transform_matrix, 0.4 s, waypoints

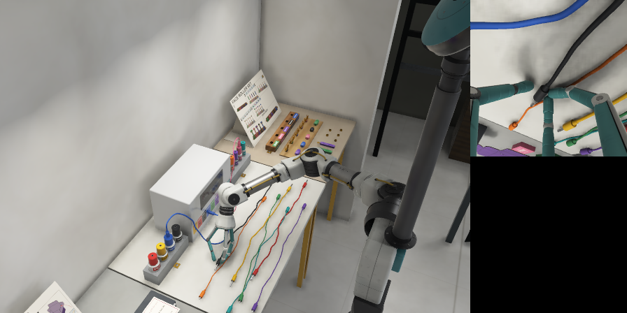R 599 -32 864, -15 49 -86, -98 -16 8, 16, tips 0 -31 199, 5 3 200, -5 3 200. Base. Camera -9 978 2341, 37 -69 -62, -88 -47 0
matrix: 0.100 -0.984 -0.146 0.599 -0.860 -0.159 0.485 -0.032 -0.501 0.077 -0.862 0.864; gripper: 0.016; thumb: 0.000 -0.031 0.199; index: 0.005 0.003 0.200; middle: -0.005 0.003 0.200
base: 0.000 0.000 0.000

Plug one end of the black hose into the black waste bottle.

matrix: 0.096 -0.983 -0.157 0.598 -0.861 -0.161 0.482 -0.031 -0.499 0.089 -0.862 0.860; gripper: 0.000; thumb: 0.000 -0.026 0.199; index: 0.002 0.001 0.199; middle: -0.003 0.001 0.199
